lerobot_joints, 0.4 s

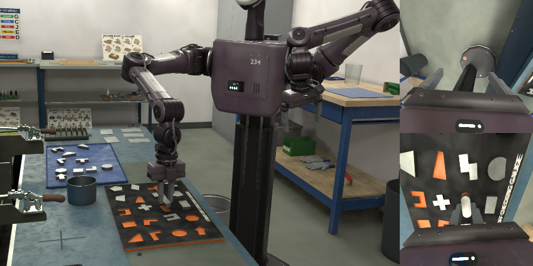R joints 89 25 -109 80 -70 2 98, 530 -127 43, 0 0 -100, -74 68 0, 21. L joints 165 46 -142 141 -73 50 -154, 267 236 281, -25 8 -96, 64 -73 -23, 110. Torso joints 684. Base. Camera 1763 435 621, -91 -34 -26, -36 93 4
{"right_j1.pos": 89.2, "right_j2.pos": 24.7, "right_j3.pos": -109.3, "right_j4.pos": 79.7, "right_j5.pos": -70.3, "right_j6.pos": 2.4, "right_j7.pos": 98.2, "right_grip.pos": 19, "left_j1.pos": 164.8, "left_j2.pos": 46.3, "left_j3.pos": -141.6, "left_j4.pos": 141.2, "left_j5.pos": -72.5, "left_j6.pos": 49.7, "left_j7.pos": -153.5, "left_grip.pos": 100, "t1.pos": 684.1, "forward.pos": 0.0, "left.pos": 0.0, "turn_left.pos": 0.0}

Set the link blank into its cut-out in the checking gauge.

{"right_j1.pos": 87.8, "right_j2.pos": 24.3, "right_j3.pos": -109.7, "right_j4.pos": 78.6, "right_j5.pos": -69.2, "right_j6.pos": 1.7, "right_j7.pos": 98.0, "right_grip.pos": 0, "left_j1.pos": 164.8, "left_j2.pos": 46.3, "left_j3.pos": -141.6, "left_j4.pos": 141.2, "left_j5.pos": -72.5, "left_j6.pos": 49.7, "left_j7.pos": -153.5, "left_grip.pos": 100, "t1.pos": 684.2, "forward.pos": 0.1, "left.pos": 0.1, "turn_left.pos": 0.0}
